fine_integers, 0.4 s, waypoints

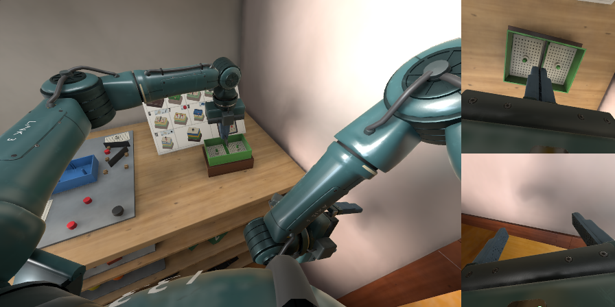R 352 -170 93, 48 -82 -33, 38 -15 91, 110. L 577 170 134, 12 8 -99, 51 -86 -1, 1. Base. Camera 110 22 487, 72 19 -67, 26 -97 0
35234,-17047,9294,17636,7292,1844,11000,57695,17026,13357,-29789,-8184,-2150,133,0,0,0

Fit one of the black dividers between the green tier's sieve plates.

35231,-17040,9295,17696,7337,1763,11000,58013,16150,12956,-29817,-8182,-2195,0,-37,17,5
